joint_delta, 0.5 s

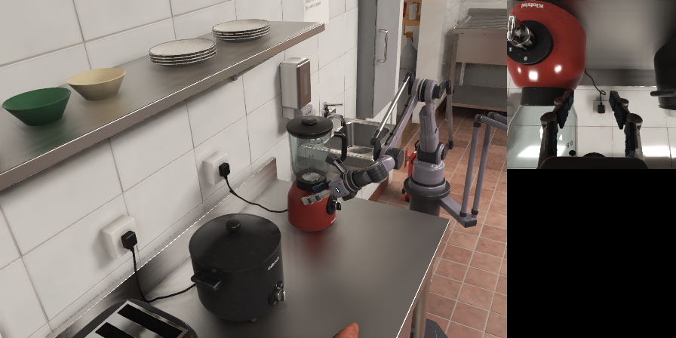R joints -42 27 115 -58 87 -91, 517 188 1072, 60 -60 -53, 71 70 0, 64. Camera 887 1356 1820, -14 -87 -47, -97 21 -9

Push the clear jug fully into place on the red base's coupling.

R509488508500492495500
